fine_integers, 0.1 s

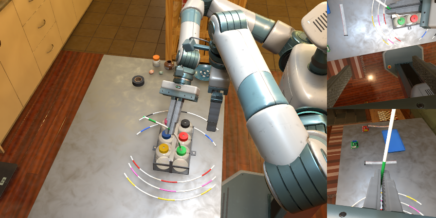R 501 196 340, 9 78 -62, 97 -21 -12, 4. L 369 246 538, 0 0 -100, 0 -100 0, 128. Camera 392 838 1167, 13 -66 -74, -98 -20 0
50078,19607,34028,-18966,-14320,-7934,430,36868,24595,53799,31402,-1,-39,12800

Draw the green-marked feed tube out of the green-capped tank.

50405,20409,37121,-18873,-14301,-8038,30,36894,24610,53784,31409,-1,-23,12800
